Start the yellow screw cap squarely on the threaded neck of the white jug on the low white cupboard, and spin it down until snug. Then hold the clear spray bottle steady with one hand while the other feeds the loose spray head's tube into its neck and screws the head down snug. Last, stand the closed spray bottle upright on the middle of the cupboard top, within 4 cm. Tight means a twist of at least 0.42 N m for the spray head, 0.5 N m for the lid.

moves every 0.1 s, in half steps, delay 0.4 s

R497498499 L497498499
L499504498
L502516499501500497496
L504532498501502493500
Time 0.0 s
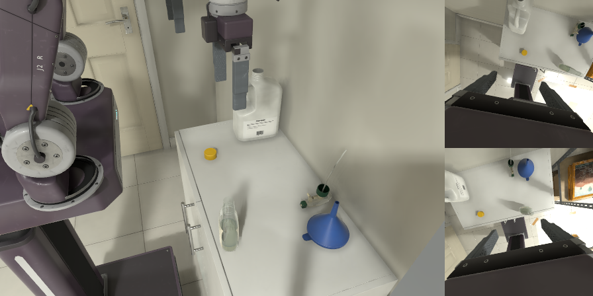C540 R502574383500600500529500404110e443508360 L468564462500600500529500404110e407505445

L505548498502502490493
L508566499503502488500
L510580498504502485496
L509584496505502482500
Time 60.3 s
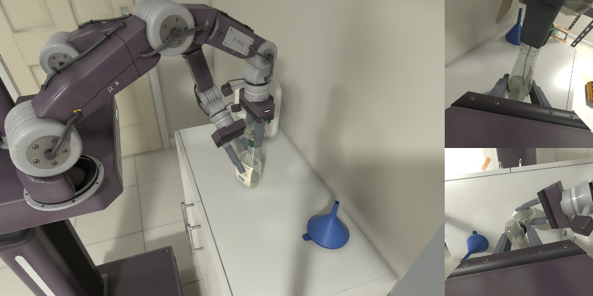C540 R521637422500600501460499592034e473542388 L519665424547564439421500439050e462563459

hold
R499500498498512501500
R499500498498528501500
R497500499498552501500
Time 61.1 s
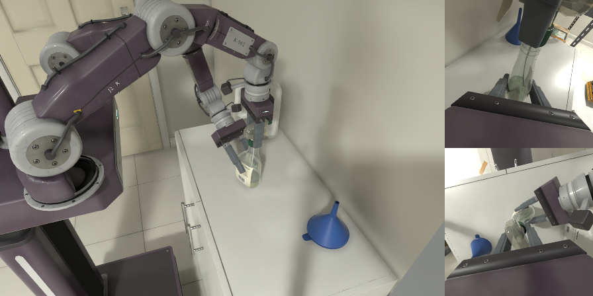C540 R521637422500600501468499595033e473542388 L519665424547564439421500439050e462563459

R497500499499610503500
R497500497499610503500
R497500497499612503500
R497500497501612502500
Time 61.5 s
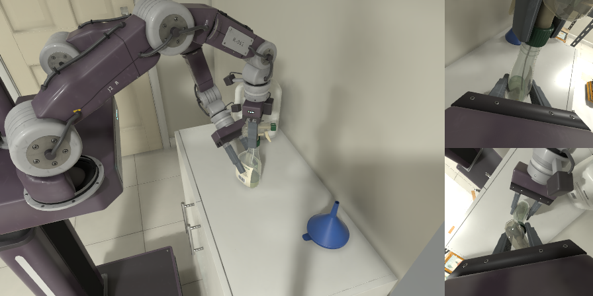C540 R521637421501600501540499592033e473541388 L519665424547564439421500439050e462563459

R497500499501612502500
R497500499501612502500
R497500499501610502500
R497500499501610502500
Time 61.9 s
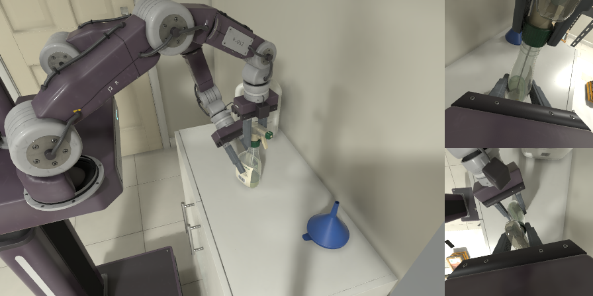C540 R521637421501600500594499534033e473541388 L519665424547564439421500439050e462563459

R497500499501612502500
R497500499503612501500
R497500499503612501500
R497500499503610501500
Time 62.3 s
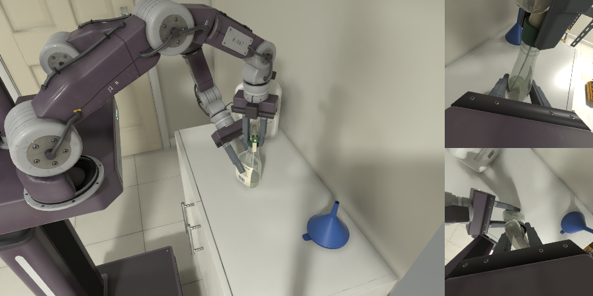C540 R521637421501600500594499465033e473542388 L519665424547564439421500439050e462563459

R497500499503610501500
R497500499503612501500
R499500498503612501500
R500500500502610499500
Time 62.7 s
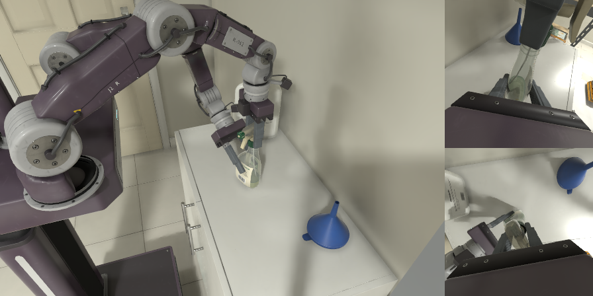C540 R520637421500600499538499408033e473542389 L519665424547564439421500439050e462563459

R498500501500606500500
R498500501500596500500
R499500498502582499500
R499500498502566499500
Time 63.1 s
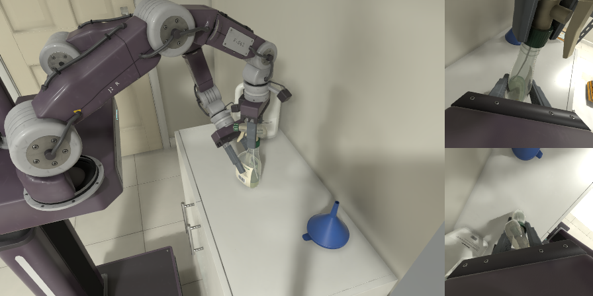C540 R520637421500600500451500413033e473542388 L519665423547564439421501439050e462563459

R497500499499552498500
R497500499499542498500
R499500498500536500500
R499500498500534500500
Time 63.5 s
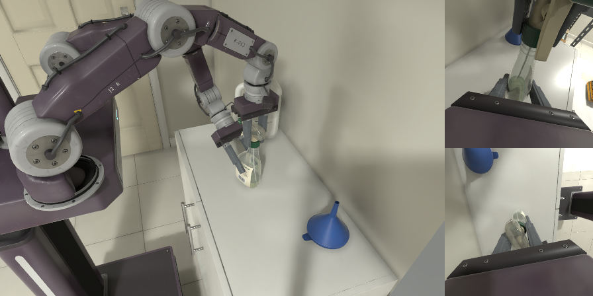C540 R521637421499600500410499456033e473542388 L519665424547564439421500439050e462563459

R499500498500534500500
R497500499499534498500
R497498499499532498500
R499500498499526498500
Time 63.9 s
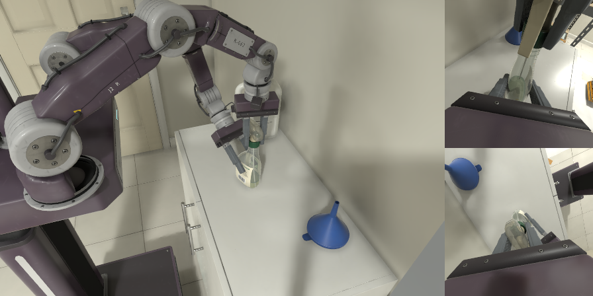C540 R521637421499600500400499491033e473542388 L519665424547564439421500439050e462563459

R499500498500520500500
R499498498500492500500 L499498498500500500500
R497498499
L497498499
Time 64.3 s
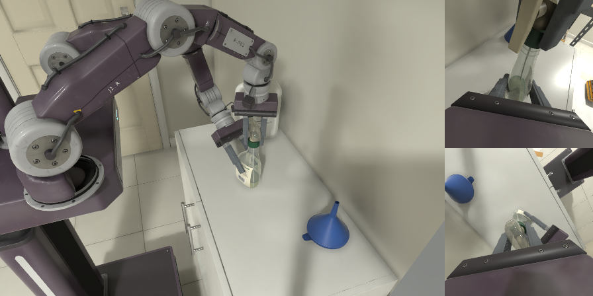C540 R520637421500600500401500511033e473542388 L519665423547564439420500440050e462563459

hold
hold
R497498499500504500500
R497498499500510500500
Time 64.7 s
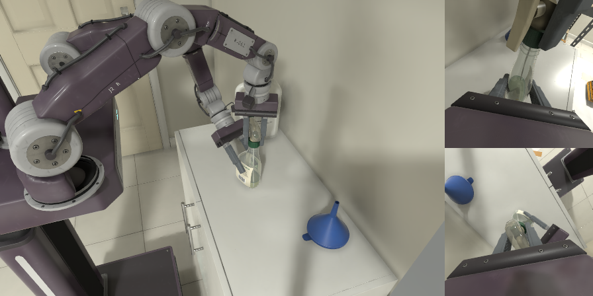C540 R520637421499600500401499513033e473542388 L519665424547564439421500439050e462563459

R497498499500516500500
R500498500500518500500
R500498500502514499500
hold
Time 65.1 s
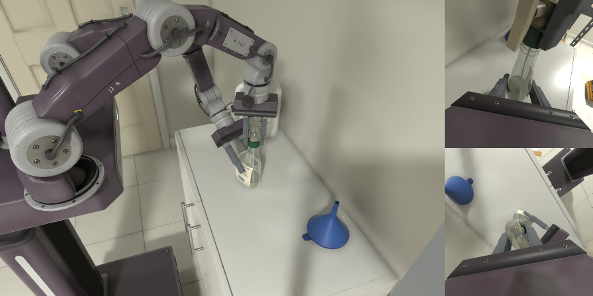C540 R520637421499600500401499514033e473542388 L519665423546564439420500440050e462563459

R499498498501506497500
hold
hold
R500498500499504498537
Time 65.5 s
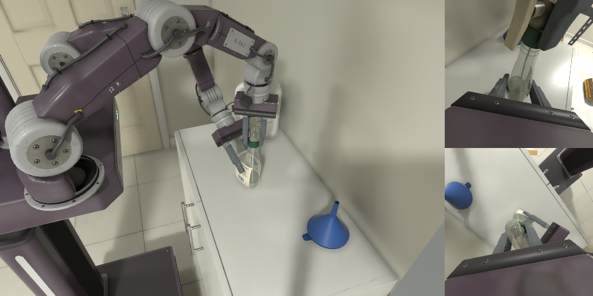C540 R520637421499600500402499521033e473542388 L519665423545564438419500441050e462563459

hold
hold
hold
hold
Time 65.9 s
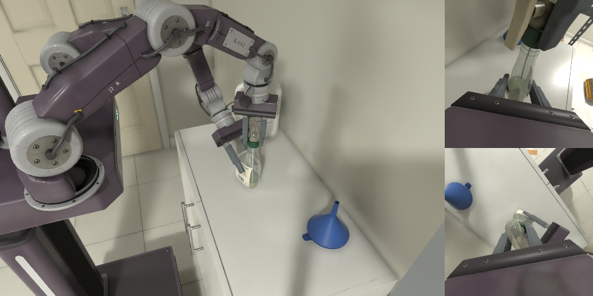C540 R520637421499600500402499521033e473542388 L519665423545564438419500441049e462563459

hold
R497492499
R497478499
R499456498
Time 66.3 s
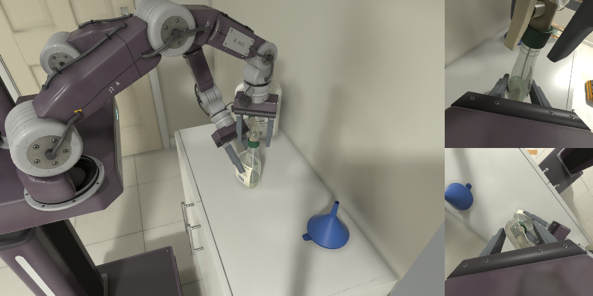C540 R520637421500600500403500523070e473542388 L519665424546564439420500440050e462563459

R499432498
R497416488
R494406472501500502500
R489412448 L499496498
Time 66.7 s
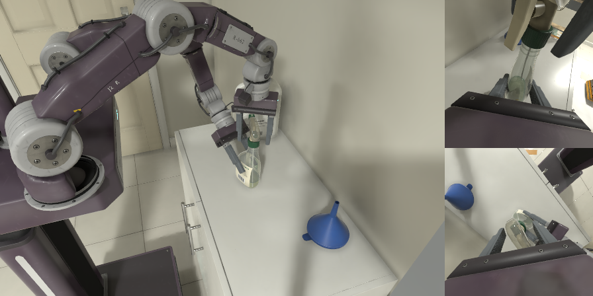C540 R520634421500600500403500523070e472541388 L519665424546564439420500440050e462563459

R488426424 L499492498
R485442413 L505486496
R484454411 L512484492
R484468426 L525486487
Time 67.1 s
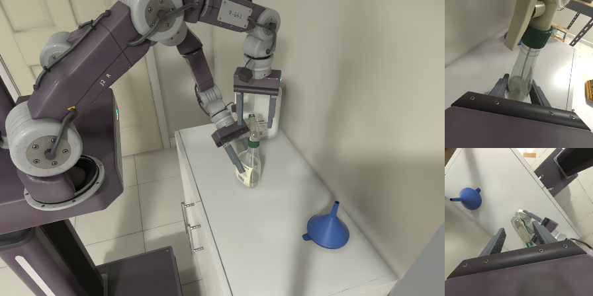C540 R520616418500600501403500523070e469533384 L519665424546564439420500440050e462563459

R489478448 L536490482499502498500
R493488470 L538496483
R496496486 L533502485500502500500
L522508490
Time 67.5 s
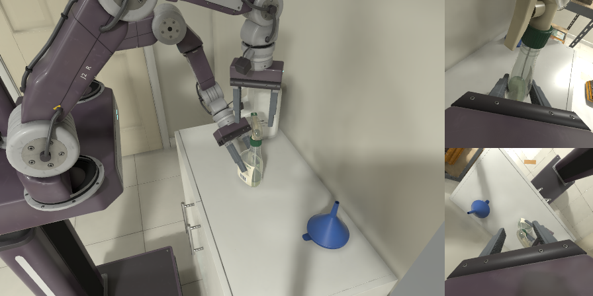C540 R517605401500600501403499523070e463522374 L521663422546564439420500440049e462562458

L509510496
L501508497
L497504499
L497502499
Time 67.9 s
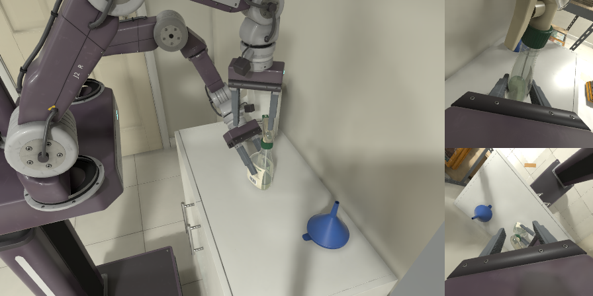C540 R517603395499600501403499523070e460519370 L529663419545564438419500441049e463565455

hold
hold
L498500501500500500526
hold
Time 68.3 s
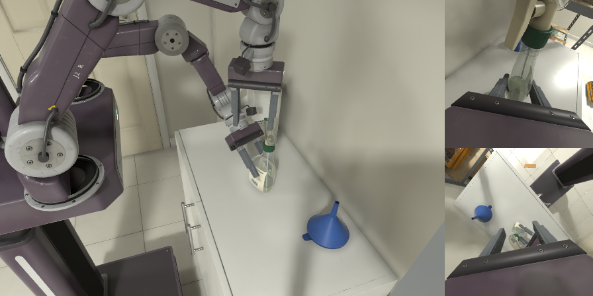C540 R516603395499600500403499523070e460519370 L529665418545564438419500441050e464568455

hold
hold
L495496502
L491492509
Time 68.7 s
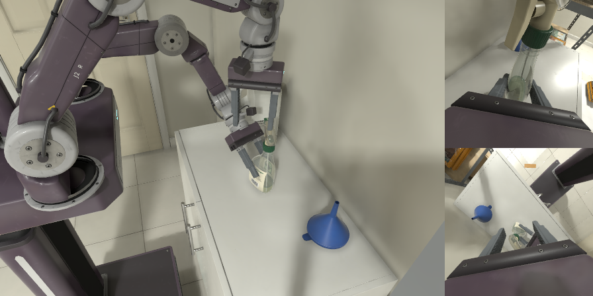C540 R516603395499600500403499523070e460519370 L529665418545564438419500441067e464568455

L483486521
L473480537
L463470550
L455464556
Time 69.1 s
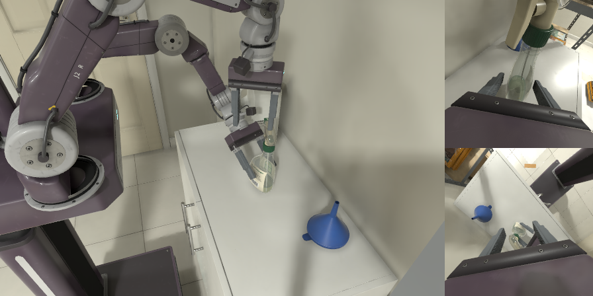C540 R516603395499600500403499523070e460519370 L529665419545564438419500441076e464568455

L448458554
L440452551
L437446544
L435446532
